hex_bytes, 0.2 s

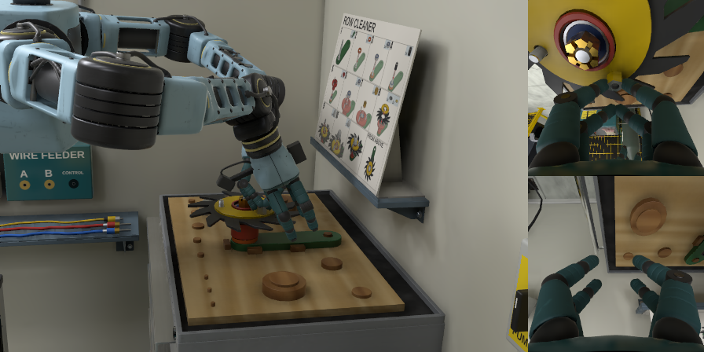R 67 384 989, 42 91 8, -19 0 98, 42, tips 19 -29 131, 19 29 131, -19 28 131, -19 -29 131. L 13 430 1201, 3 92 -38, 100 0 6, 13, tips 20 13 131, 19 -16 132, -19 -5 128, -19 5 128. Base. Camera 563, 1 30 95, 100 -4 0

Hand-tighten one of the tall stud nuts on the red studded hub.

800800800800800800A168008008008008008008008008008008008007FC7FB8048277F7863FF47FC8127FD8008008008007F180B800800800800800800
